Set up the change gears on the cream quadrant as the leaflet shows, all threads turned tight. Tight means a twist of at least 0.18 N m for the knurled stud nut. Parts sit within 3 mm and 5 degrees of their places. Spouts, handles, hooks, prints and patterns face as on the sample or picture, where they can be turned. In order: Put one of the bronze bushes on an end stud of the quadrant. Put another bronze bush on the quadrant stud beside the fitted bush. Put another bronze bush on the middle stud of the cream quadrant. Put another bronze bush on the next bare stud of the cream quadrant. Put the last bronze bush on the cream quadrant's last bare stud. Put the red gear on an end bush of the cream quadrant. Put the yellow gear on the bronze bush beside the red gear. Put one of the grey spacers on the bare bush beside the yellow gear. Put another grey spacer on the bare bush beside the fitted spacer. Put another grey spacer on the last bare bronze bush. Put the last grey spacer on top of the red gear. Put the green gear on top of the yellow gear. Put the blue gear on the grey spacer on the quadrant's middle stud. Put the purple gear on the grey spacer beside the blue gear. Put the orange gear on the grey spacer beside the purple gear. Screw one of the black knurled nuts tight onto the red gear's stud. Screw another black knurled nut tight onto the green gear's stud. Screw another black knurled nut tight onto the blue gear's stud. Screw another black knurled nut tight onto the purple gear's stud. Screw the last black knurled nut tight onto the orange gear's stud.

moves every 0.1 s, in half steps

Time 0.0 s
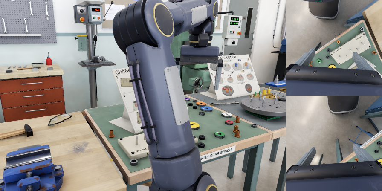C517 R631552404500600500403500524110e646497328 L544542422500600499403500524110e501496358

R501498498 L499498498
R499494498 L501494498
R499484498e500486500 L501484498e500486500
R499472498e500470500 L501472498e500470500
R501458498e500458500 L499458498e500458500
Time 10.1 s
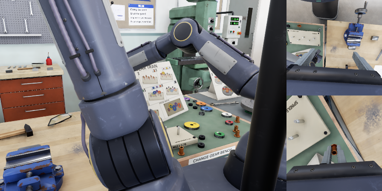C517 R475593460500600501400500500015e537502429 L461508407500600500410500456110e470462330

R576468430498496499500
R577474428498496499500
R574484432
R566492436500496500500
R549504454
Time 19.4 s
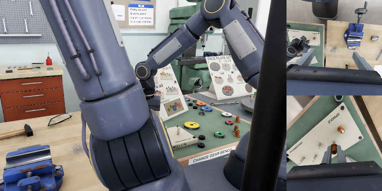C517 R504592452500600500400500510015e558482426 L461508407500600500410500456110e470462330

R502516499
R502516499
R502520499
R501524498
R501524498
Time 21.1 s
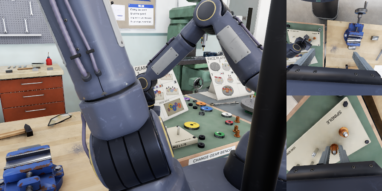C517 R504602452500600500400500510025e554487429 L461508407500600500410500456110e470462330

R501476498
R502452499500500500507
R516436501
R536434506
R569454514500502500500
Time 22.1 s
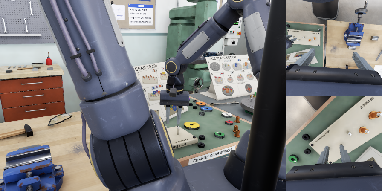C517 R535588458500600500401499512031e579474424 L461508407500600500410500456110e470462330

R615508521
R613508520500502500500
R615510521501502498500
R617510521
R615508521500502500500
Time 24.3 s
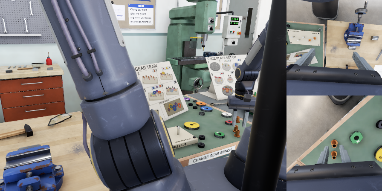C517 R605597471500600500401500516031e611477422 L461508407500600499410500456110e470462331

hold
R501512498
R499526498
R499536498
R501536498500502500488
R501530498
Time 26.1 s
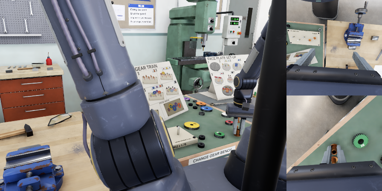C517 R605604471500600500401500517015e611482428 L461508407500600499410500456110e470462331

R473438492
R446438484
R421452479500502500500
R403470476
R393482473500502500500
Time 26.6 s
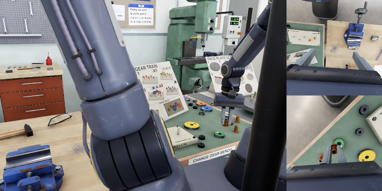C517 R587593467500600500402500518015e605474420 L461508407500600499410500456110e470462331

R394488471500502500500
R392490471500502500500
R391490473500502500500
R393488473
R391488473499502502500
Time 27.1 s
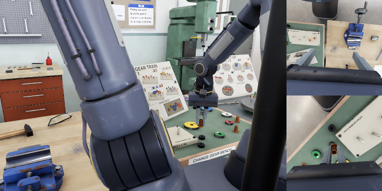C517 R558590460501600500402501520015e593472421 L461508407500600499410500456110e470462331

R395488474
R393488473500502500500
R391488473500502500500
R393490473500502500500e444510507
R399494475499502502500
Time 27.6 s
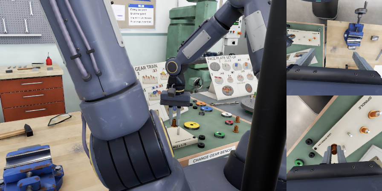C517 R530587453501600500402501522015e577473422 L461508407500600499410500456110e470462331

R409500478
R434510483501502502500
R462516489502502501500
R485512496
hold
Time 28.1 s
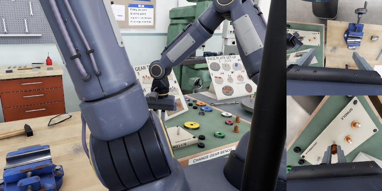C517 R517590451500600500403500523015e566477423 L461508407500600500410500456110e470463330

R502498499
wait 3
R502500499
R504500499
hold
hold
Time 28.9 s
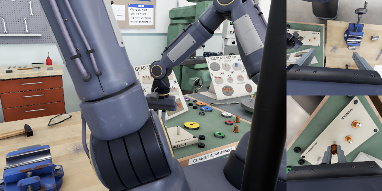C517 R518590451500600500403500523015e567477423 L461508407500600500410500456110e470463330

hold
R500502500
R500506500
R501512498
R501514498
R502516499
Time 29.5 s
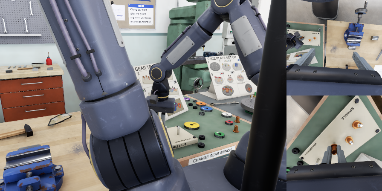C517 R517593451500600500403500523015e565478424 L461508407500600500410500456110e470463330

R502516499
R502520499
R501524498
R501524498
R501520498
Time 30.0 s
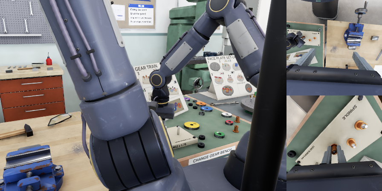C517 R517599451500600500403500523015e563480426 L461508407500600500410500456110e470463330

R502516499
R502514501
R502508501
hold
R502500499
hold
R502500499500502500510
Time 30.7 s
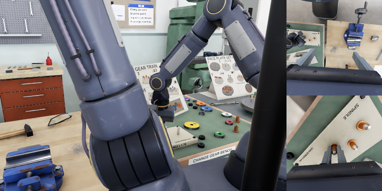C517 R517602451500600500403500523015e561482427 L461508407500600500410500456110e470463330

R502500499500502500509
R501500498500500500500
R501500498
R501496498
R502478499
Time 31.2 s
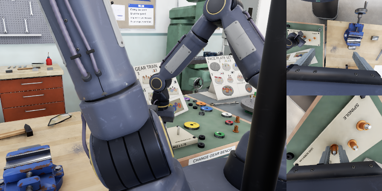C517 R517602451500600500403500523024e561482427 L461508407500600500410500456110e470463330

R502456499500500500507
R512438503
R527434508500502500500
R557452519
R585472529500502500500
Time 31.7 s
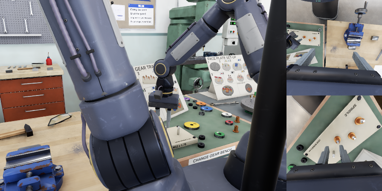C517 R523588453500600500403500524031e571475423 L461508407500600500410500456110e470463330

R601494533
R607504535500502500500
R605508534
R607508535500502500500
R603508534500502500500
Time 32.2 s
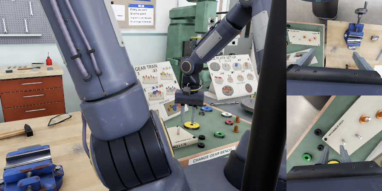C517 R550589462500600500403500525031e587473423 L461508407500600500410500456110e470463331

R603510534
R603510534501502498500e550508506
R605508534501504498500
R603508534
R604508536500502500500
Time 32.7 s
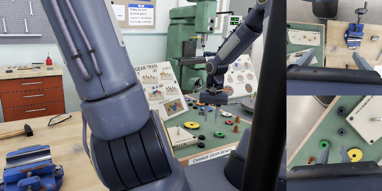C517 R577591472500600500404500528031e600475424 L461508407500600500410500456110e470463331

R606508537
R603508534500502500500
R599512533
R587514529502502499500
R567516521502502499500
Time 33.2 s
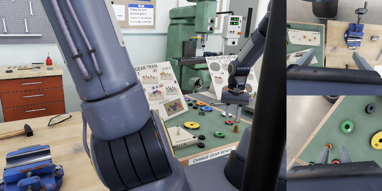C517 R603595481500600500404500529031e609479427 L461508407500600500410500456110e470463331

R544516513
R517510505500502500500
hold
R501498498
hold
R501500498
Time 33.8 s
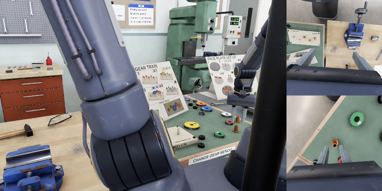C517 R609597483500600500405500530031e611482428 L461508407500600499410500456110e470463331

R499512498
R499524498
R499534498
R499536498500500500488
R499532498
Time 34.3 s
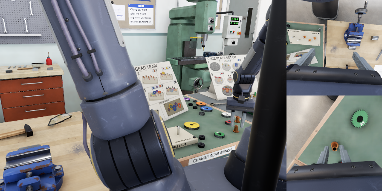C517 R609604483500600500405500530031e611485432 L461508407500600499410500456110e470463331

R501522498
hold
hold
R498498499
R498498499500500500481
